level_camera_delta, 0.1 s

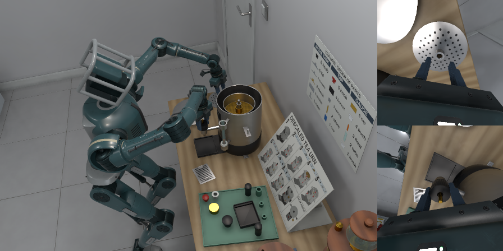R -75 1268 1229, 0 100 -1, 69 0 73, 42. L 32 1377 1582, 15 98 -9, 52 -1 85, 44. Base. Camera 1432, -8 71 69, 99 11 0

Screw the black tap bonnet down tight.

R499501499500555499490 L500500500 B500500500
